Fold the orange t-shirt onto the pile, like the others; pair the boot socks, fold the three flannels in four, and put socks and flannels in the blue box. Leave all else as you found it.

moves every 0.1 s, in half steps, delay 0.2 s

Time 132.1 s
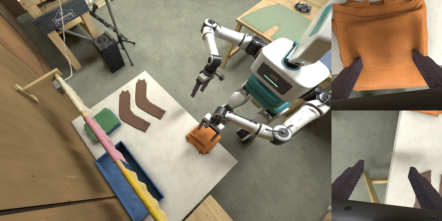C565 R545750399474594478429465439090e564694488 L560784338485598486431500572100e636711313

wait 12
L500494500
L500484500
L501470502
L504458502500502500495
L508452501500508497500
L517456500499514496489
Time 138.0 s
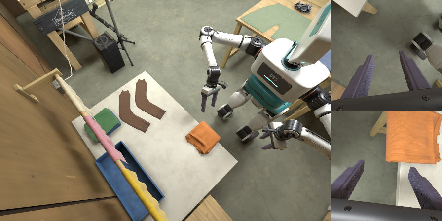C565 R566763374502587452422471444090e560703481 L633747312500600500507500600052e699698280

R595504417465510449500e499556478
R593494421464514445500e502560479
R584482425463516443500e506562481
R573474431463520440500e510568480
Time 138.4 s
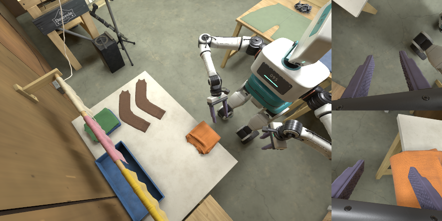C565 R587766355526568431412487454090e559714476 L633748312500600500507500600052e699698280

R559470439466526438500
R542468449468530437500
R525468459468532434500e526578488
R506474468471534434500
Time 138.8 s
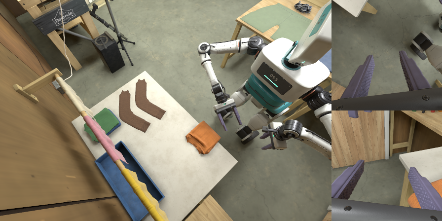C565 R601762341537537415407514466090e561727471 L633748312500600500507500600052e699698280

R488482477475538436500e537576493
R474492489478540437500e538566491
R464506502480542440500e542566496
R458518514483544443500e546564498
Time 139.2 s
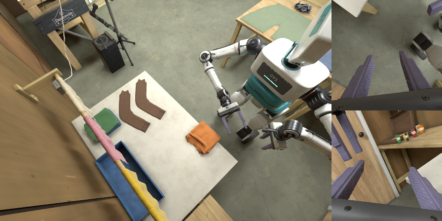C565 R604756333519498402420557483090e568744469 L633747312500600500507500600052e699698280

R455530523487544445500e547558500
R455540533489544448500e548554501
R457550542491542454500e548548501
R463554547495542459500e548544504
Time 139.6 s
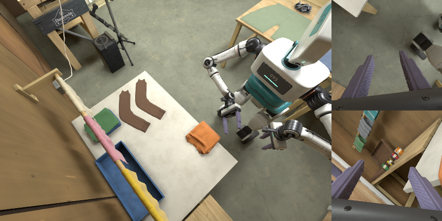C565 R597759334488485402444583494090e577757468 L633748312500600500507500600052e699698280

R471556551495540464500e547538503
R477556552498536467500e542534503
R484552552499532471500e541528505
R489548548499530476500e538524504
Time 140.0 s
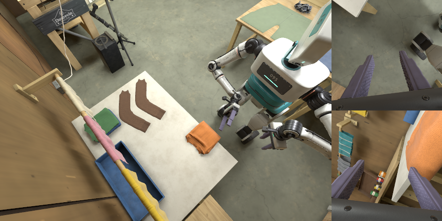C565 R588771345450491414478598502090e587767469 L633747312500600500507500600052e699698280

R495542544500526480500e531518502
R497534537501520484500e524514502
R499526528500514487500
R499516518501510492500
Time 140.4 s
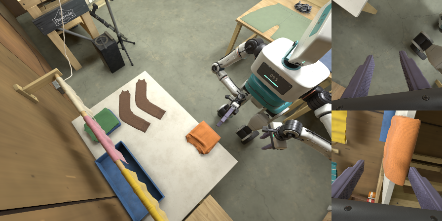C565 R586782356432502427498600504090e595772470 L633747312500600500507500600052e699698280

R500508510
hold
hold
hold
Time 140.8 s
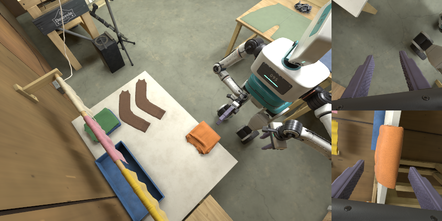C565 R585786360426507433505600505090e598773471 L633748312500600500507500600052e699698280

hold
hold
R499500498
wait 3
R494500495
R488502487
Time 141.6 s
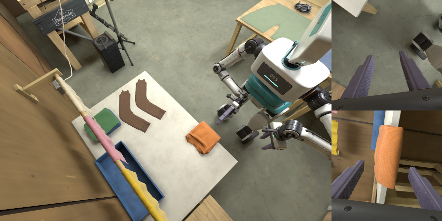C565 R585786360426507433505600505090e598773471 L633748312500600500507500600052e699698280

R476506475500502500500
R466506468498502501500
R461504464
R461504464e481494472
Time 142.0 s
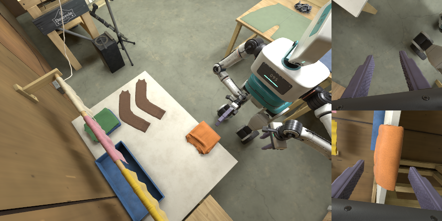C565 R582787357426507433505600505090e598774469 L633748312500600500507500600052e699698280

R461502464e480492473
R461500464
R463500467
R470502473
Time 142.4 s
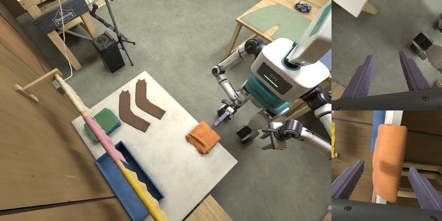C565 R575788350426506433504600504090e595773463 L633748312500600500507500600052e699698280

R478500481
R487500490499500498487
R494498495
R499498498500500500474
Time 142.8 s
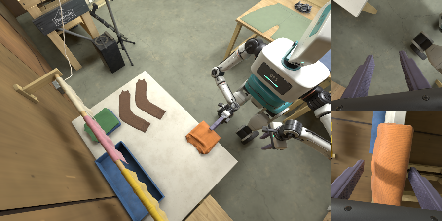C565 R567788343426506433504600504090e593772458 L633748312500600500507500600052e699698280

R500498500
R500498500500500500461
R500496500
R500496500500500500488
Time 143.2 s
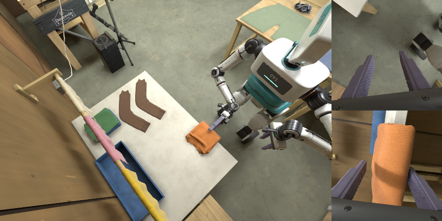C565 R566787343426506433505600503070e593771458 L633748312500600500507500600052e699698280

hold
R498498501500500500490
R498498501500500500490
R500498500500500500490
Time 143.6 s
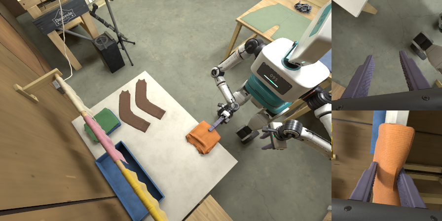C565 R566787343426506433505600503039e592771458 L633748312500600500507500600052e699698280

R500498500500500500490
R499496498500500500490
hold
hold
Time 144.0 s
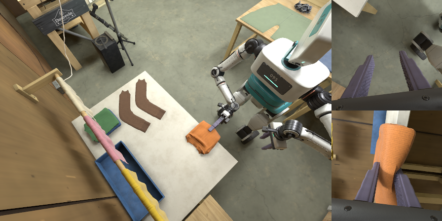C565 R566786343426506433505600503029e592771458 L633748312500600500507500600052e699698280

R500498500500500500491
R500498500500500500490
R500498500498500501494
R500502500500500500494
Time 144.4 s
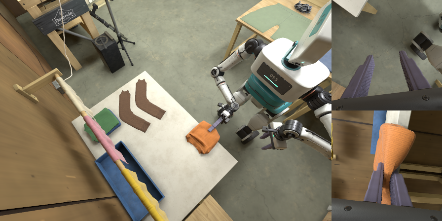C565 R566786343426506433505600503013e592771458 L633748312500600500507500600052e699698280

R502502499500500500495
R500500500500500500495
R501500502500500500495
hold
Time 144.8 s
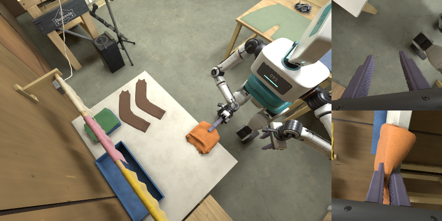C565 R566786343426505433504600503010e592771458 L633748312500600500507500600052e699698280

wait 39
R499494498505500496500
R496486498508500491500
R494472499515502484500
R493460498520504477500e476482481
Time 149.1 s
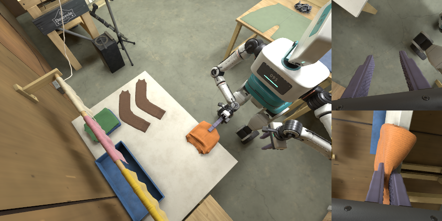C565 R566785342426508434506600505010e592771458 L633748312500600500507500600052e699698280

R495454494522502473500
R495454494524502472500
R494454495524502472500
R491454494524500472500
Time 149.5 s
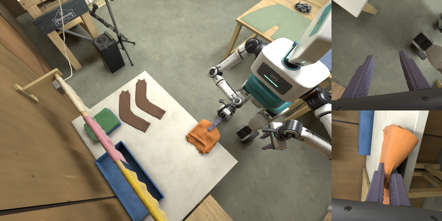C565 R565777342427527437521596518009e587767454 L633748312500600500507500600052e699698280

R489454496524500472500
R488452497524500472500
R485452496524500472500
R485452496524500472500
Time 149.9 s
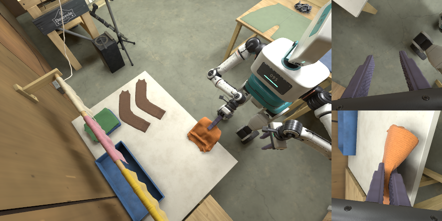C565 R562766341437556446542583536009e582761443 L633748312500600500507500600052e699698280

R486452498524502472500
R486452498524502472500
R484452499523502470500e481426444
R481450502521502472500e473412458
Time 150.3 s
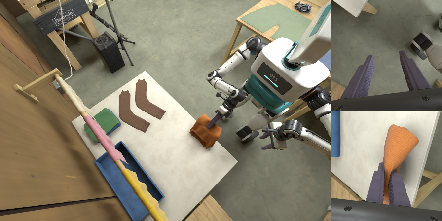C565 R559755340451576458558564550009e578750429 L633748312500600500507500600052e699698280

R481452502521504472500e475406466
R485456504520504473500e481406472
R488464507515510476500e486418481
R489470508510520480500e490430487
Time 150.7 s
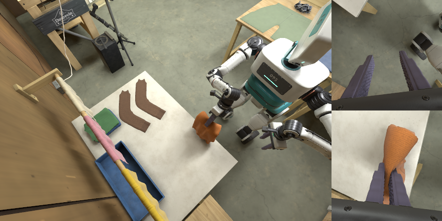C565 R555746340466590472569544557009e573731418 L633748312500600500507500600052e699698280

R492474509505528484500e492442496
R493474508500532487500e493450498
R492478509500534487500e496458501
R492480509499534486500e498462497
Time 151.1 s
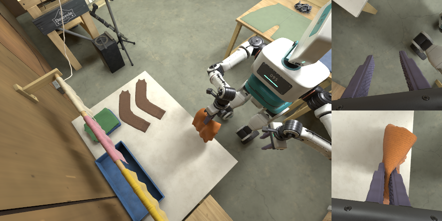C565 R553738342479596484584526547009e571715416 L633747312500600500507500600052e699698280

R493482508500534487500e499464498
R493486508500534487500e502466496
R495490506499534488500e500474497
R495494506500534490500e500476503
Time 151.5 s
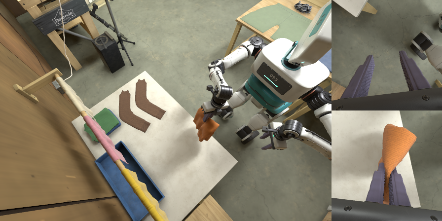C565 R551734344485598489596517524009e570707415 L633747312500600500507500600052e699698280

R495494506498536494500e496478508
R496494505496536495500e496486511
R496498505495536496500e492488513
R495498504496534495500
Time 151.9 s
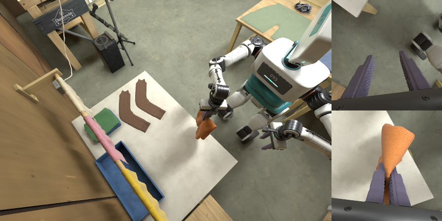C565 R550732345489599491599511497009e570701416 L633748312500600500507500600052e699698280

R498498501498520497500e498490504
hold
hold
hold
